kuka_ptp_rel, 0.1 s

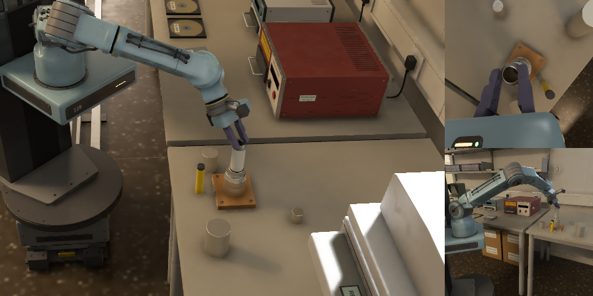R joints 37 58 66 87 -101 53 -138, 749 -24 182, 61 -2 -79, -2 -100 0, 24. Torso joints 420. Base. Camera 1343 -964 1130, -42 63 -66, 78 62 8

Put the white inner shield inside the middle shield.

PTP_REL {A1 -0.04, A2 0.14, A3 -0.17, A4 0.09, A5 -0.20, A6 -0.19, A7 0.29}
GRIP(0.0)
